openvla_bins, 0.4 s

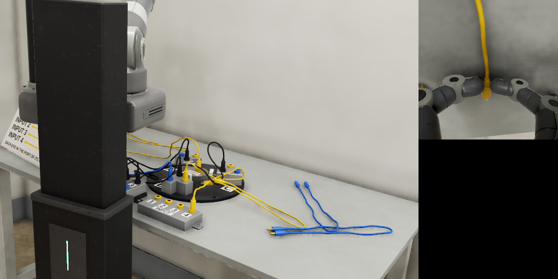R -433 6 2018, -26 82 50, -81 9 -58, 7, tips 0 -18 157, 30 121 160, 0 12 160, -30 103 173. Base. Camera 636, 6 -95 -30

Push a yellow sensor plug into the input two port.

161 85 82 106 169 130 0 128 126 130 128 121 133 128 131 131 128 127 129 128 128 128
